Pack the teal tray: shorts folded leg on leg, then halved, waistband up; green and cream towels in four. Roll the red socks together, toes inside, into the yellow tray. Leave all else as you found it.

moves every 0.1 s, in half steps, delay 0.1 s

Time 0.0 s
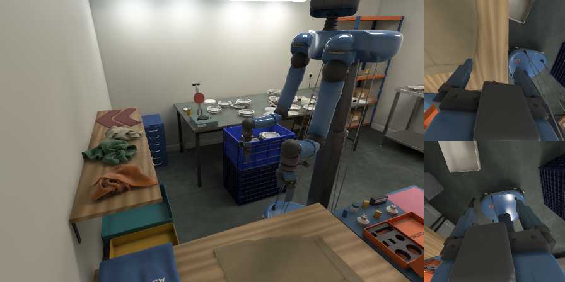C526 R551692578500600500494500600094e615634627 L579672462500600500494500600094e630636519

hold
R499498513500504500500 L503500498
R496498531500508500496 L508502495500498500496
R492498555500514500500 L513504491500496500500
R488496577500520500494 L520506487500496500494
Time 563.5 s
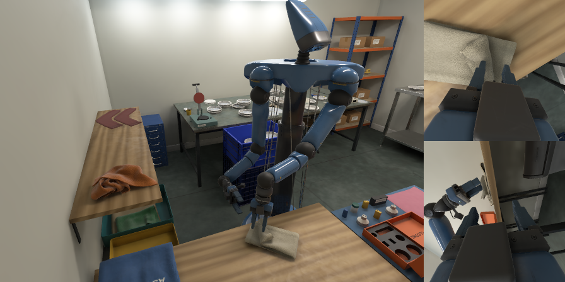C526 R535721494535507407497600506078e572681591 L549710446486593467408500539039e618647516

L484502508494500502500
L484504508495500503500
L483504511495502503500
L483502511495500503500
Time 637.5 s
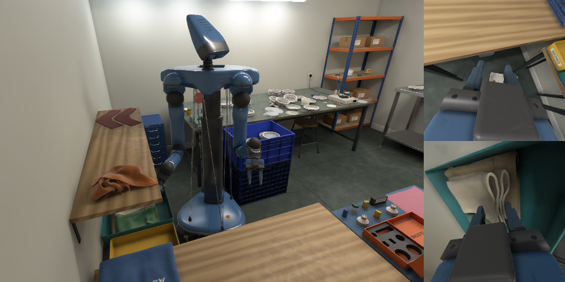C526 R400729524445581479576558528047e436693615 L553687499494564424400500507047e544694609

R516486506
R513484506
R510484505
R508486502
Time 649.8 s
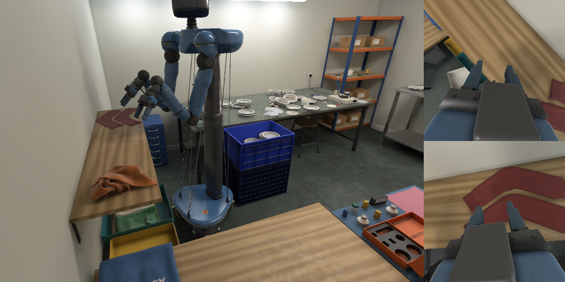C526 R348610622435572475465500594054e411630676 L395610551462572442416500554052e464631603

B493480429
B494481434
B495482441
B496485450
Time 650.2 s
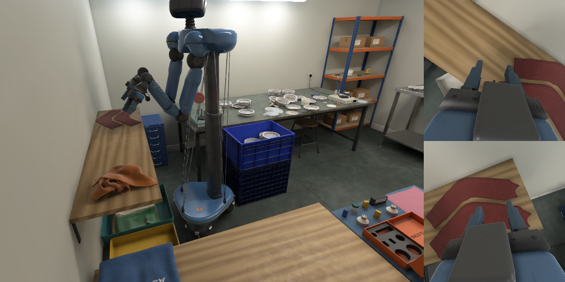C526 R338610660432572489485501599054e412630699 L368609580451572451430500571052e447631616

B496489460
B497492471
B499495483
hold
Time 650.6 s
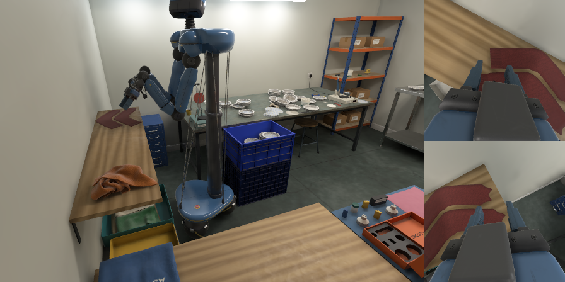C526 R336609680431572497496501600054e414630712 L358609597446572457438500578052e439631625

hold
R492502491 L493504497502498499500 B500500500
R483506485501502497500 L487506499502498496500
R474510481500504493500 L479510504504496495500
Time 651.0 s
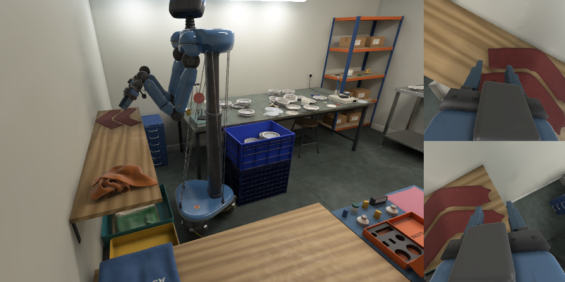C526 R335610679431572498497500600054e414630712 L356610597446572457438500578052e437631626

R467514478499504491500 L473516506506496494500
R466520477499504491500 L471518502506496494500
R467522474500504493500 L473522498506494494500
R469522474500504493500 L475524497506494494500
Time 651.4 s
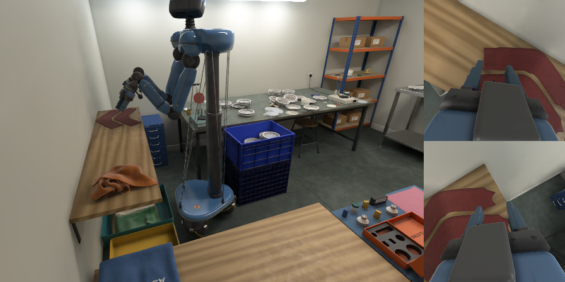C526 R328614674436577500501500600054e408628709 L350614598451577458435500576052e433629626

R470526476499504491500 L476526496506494494500
R470528479499504491500 L476528496507494493500
R471530481499504491500 L476530496507494493500
R470532483500504493500 L476532496506494494500
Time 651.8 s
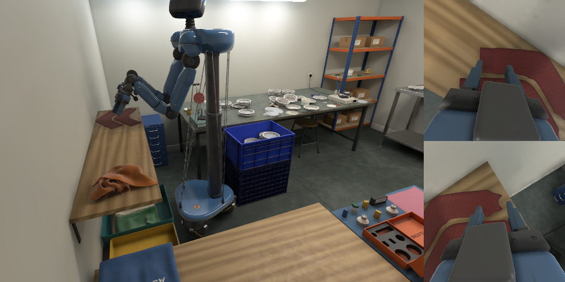C526 R321620669441581502504500600054e404625705 L345620597457581460431500573052e428627625

R471534485500504493500 L477534493504496495500
R474536486500504493500 L480536491504498495500
R480538487500502496500 L484538489504498495500
R485530491499502498500 L487532491503498498500
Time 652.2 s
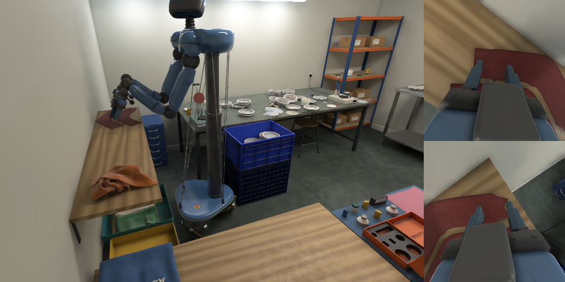C526 R315628665446584504507499600054e400623703 L340628595462584462429500571052e426626624

R492522495499502498500 L494522494
R496510498 L499510498
R500502500 L500502500
hold
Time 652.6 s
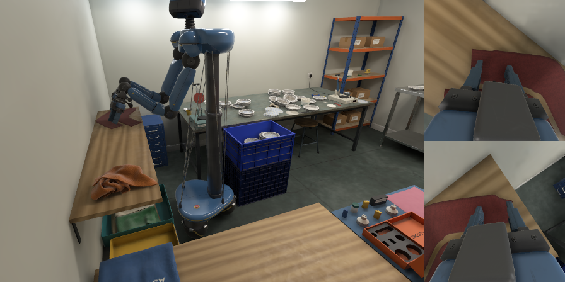C526 R313632664447585505508500600054e399622703 L338632594463585462429500570052e427626623

hold
R501500497
R500500493
R501500490
R500502488
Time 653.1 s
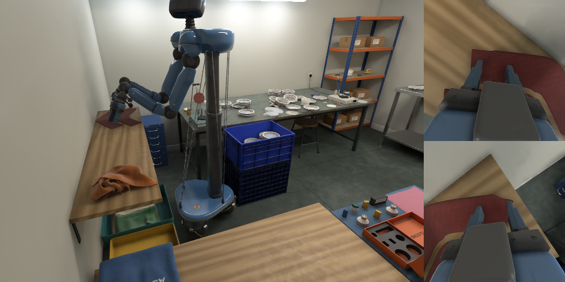C526 R313632663447585504508500600054e399622703 L338632594463585462429500570052e427626623

R499502491
R501500494
R501500497
hold
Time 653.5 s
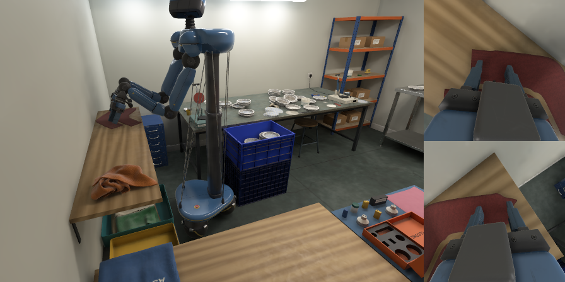C526 R313633661447585504508500600054e399622702 L338632594463585462429500570052e427626623

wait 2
R500502500
R498504501
R498504501
R498504501
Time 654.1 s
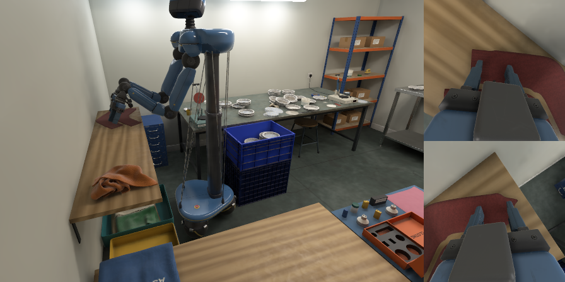C526 R313633661447585504508500600054e399622702 L338632594463585462429500570052e427626623

R497504499
R496504500
R496504500
R498506501
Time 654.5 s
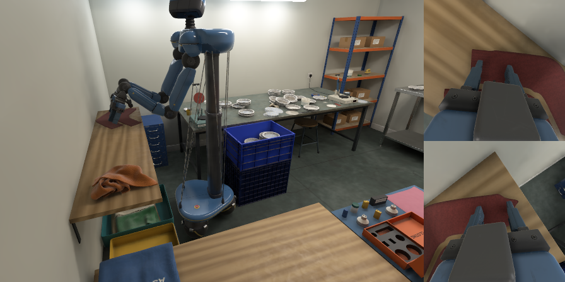C526 R312634661447585504508500600054e399622702 L338632594463585462429500570052e427626623

R498506501
R498506501499498498494
R497506499
R496506498502500499490
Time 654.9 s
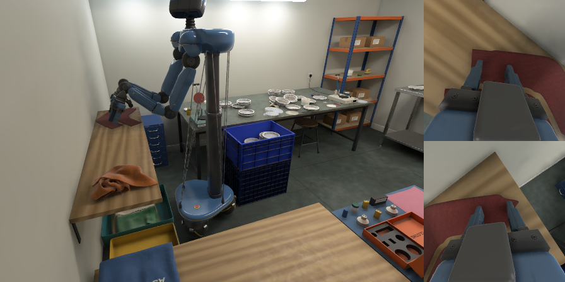C526 R312635661447585504507500600054e399622703 L338632594463585462429500570052e427626623

R497508495
R497508495500500500490
R498508497500500500494
R500508496500500500490
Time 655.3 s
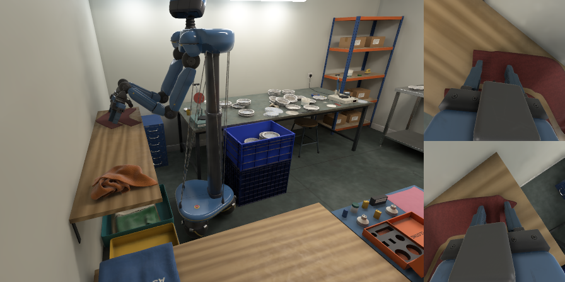C526 R311635661447585504507500600044e398622702 L338632594463585462429500570052e427626623

R500508496
R500508496501500497494
R498508494
R498510494499500498496
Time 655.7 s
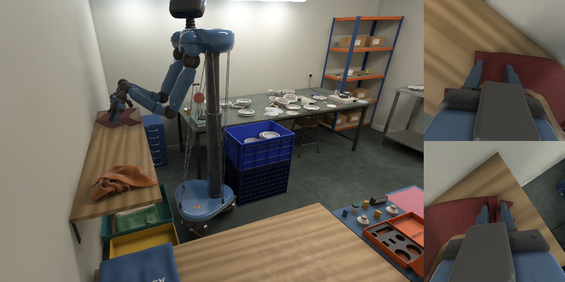C526 R311635660447585504508500600028e398621702 L338632594463585462429500570052e427626623

hold
R500508496502500499494
R498508494
R498510494499500498496
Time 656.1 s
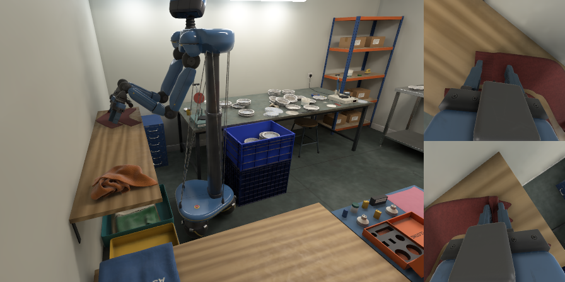C526 R311635659447585504508500600018e398621701 L338632594463585462429500570052e427626623

R498510494
R500508496499500498495
R498508494
R498510494502500499497
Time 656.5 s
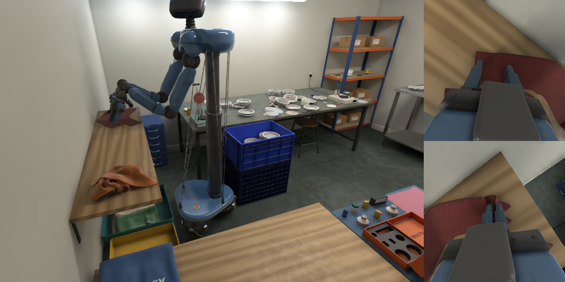C526 R311635658447585504508501600009e398621701 L338632594463585462429500570052e427626623

hold
R501508494
R500510493
R498510494
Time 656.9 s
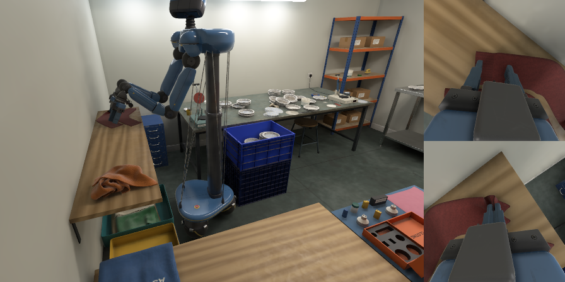C526 R311635657447585504508500600005e398620700 L338632594463585462429500570052e427626623

R500510496499498498490
hold
hold
hold
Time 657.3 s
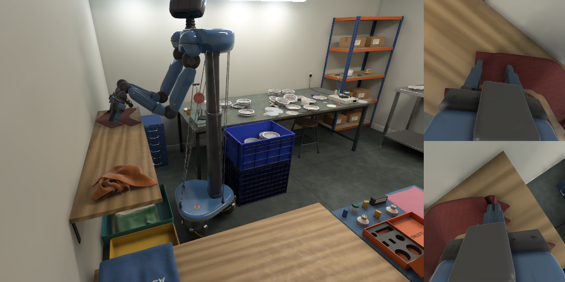C526 R311635657447585504507500600004e398620700 L338632594463585462429500570052e427626623

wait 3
L497502499
L497504499
L496506498
hold
L498504497
L498504497
